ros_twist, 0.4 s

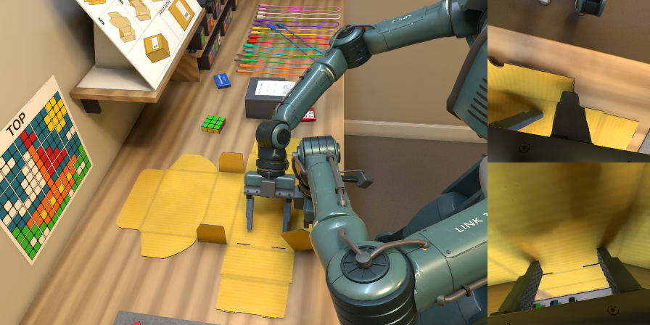R 475 57 798, 0 58 -82, -100 0 0, 70. L 364 102 864, -5 0 -100, -1 100 0, 0. Base. Camera 379 624 1553, 17 -70 -69, -98 -18 -6

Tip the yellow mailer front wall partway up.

right_twist: {linear: {x: 0.000, y: 0.000, z: 0.000}, angular: {x: 0.00, y: 0.00, z: 0.00}}
right_gripper: {position: 0.070}
left_twist: {linear: {x: 0.128, y: -0.005, z: -0.009}, angular: {x: -0.01, y: 0.16, z: 0.00}}
left_gripper: {position: 0.000}
cmd_vel: {linear: {x: 0.000, y: 0.000}, angular: {z: 0.000}}
